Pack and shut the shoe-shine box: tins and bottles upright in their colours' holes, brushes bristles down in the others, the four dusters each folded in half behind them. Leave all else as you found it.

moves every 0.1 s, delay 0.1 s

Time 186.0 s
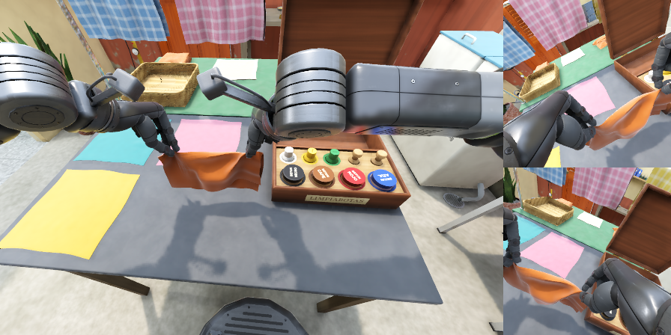C550 R499573324471596503508499600000t515540623i517555625m507545562r490543556l478542551e590536294 L456573327526597498492500400000t516466623i524454624m504456622r490457556l478459551e372545269 E505542

R509486512502500500500 L510485512503500500500e506492511
R512483515502500499500 L511483515503500500500e509492514
R514481517503500499500 L512481517503500500500e511491516
R516479519504500500500 L515479519503500499500
R519479521503500500500 L518479521503500499500
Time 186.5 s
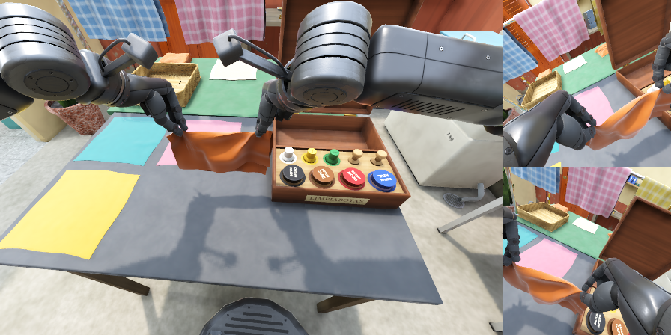C550 R504564332472596507508495600000t515540623i517555625m507545562r490543556l478542551e593533292 L461565336526597503492505400000t516466623i524454624m504456622r490457556l478459551e376541276 E505542

R524481522503500499500 L524481522503500500500
R529486521503500499500 L529485521503499500500
R533491519503501500500e520501487 L533491519503499500500
R535495516503501500500 L535495517503500500500
R537498515503500500500 L537498515503500500500
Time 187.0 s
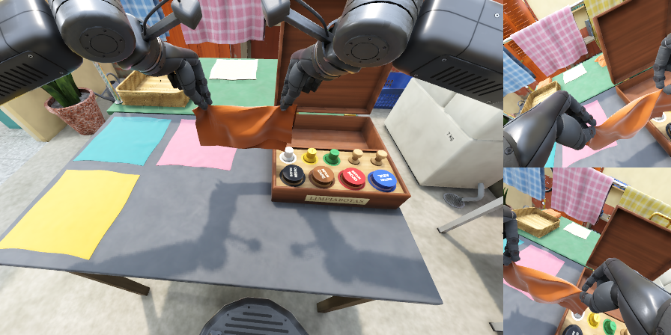C550 R519557344473596512508490599000t515540623i517555625m507545562r490543556l478542551e601533287 L475558348526596507492510401000t516466623i524454624m504456622r490457556l478459551e388535289 E505542

R537500515502500500500 L536499514503500500500
R537499515502500500500 L537499515503500499500e531494520
R536499515502500500500 L536499515e531495518
R536499515502500500500 L535499514502500500500e533495517
R536499515503500500500 L536498514503500500500e535496516
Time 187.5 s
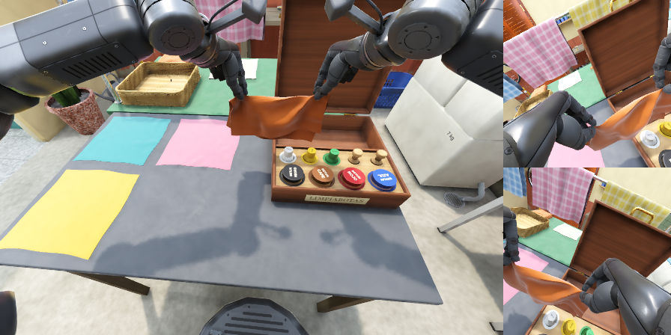C550 R538557352473595515508486599000t515540623i517555625m507545562r490543556l478542551e612538279 L495557356527596511492513401000t516466623i524454624m504456622r490457556l478459551e404532300 E505542

R536500514 L536500515503500500500e536498515
R536499515502500499500 L536500515e536499513
R535499515502500499500 L535499515502500499500e535500511
R535499515502500500500 L535498515503500499500e535500509
R535499515503500500500 L535499515503500499500e537501508
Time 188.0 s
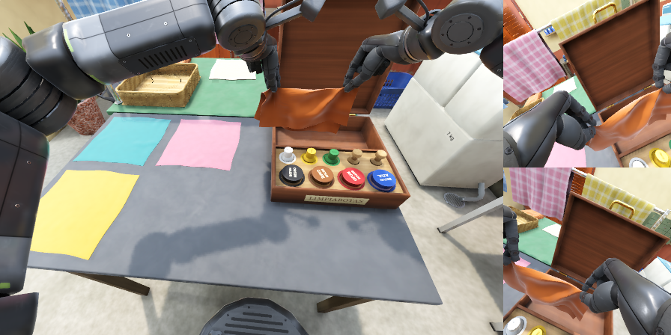C550 R558557361474595519508483598000t515540623i517555625m507545562r490543556l478542551e618541272 L514558365527595514492517402000t516466623i524454624m504456622r490457556l478459551e423531308 E505542

R534500514503501500500 L534501514503500500500e538500506
R533507512503501500500 L533508512503500500500e534503504
R530515510504500499500 L529515509504500499500
R522524505504500499500 L522524504505500499500
R514529499505500500500 L514529499505500499500
